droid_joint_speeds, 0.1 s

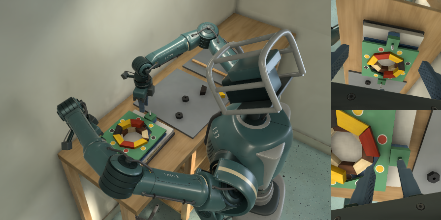R joints 111 36 -110 97 -74 81 50, 477 -157 158, 0 1 -100, 11 -99 -1, 35. L joints 128 31 -126 80 -41 78 108, 510 157 255, -8 -28 -96, 97 -26 0, 110. Torso joints 405. Base. Camera 6 758 1139, 27 -66 -70, -93 -38 0

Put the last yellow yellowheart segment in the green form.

[0.21, 0.81, -0.14, 0.70, -0.12, 0.17, 0.36, 0.68, 0.00, 0.01, 0.00, 0.00, 0.00, 0.00, -0.01, 0.00, 0.001, 0.000, 0.000, 0.00]
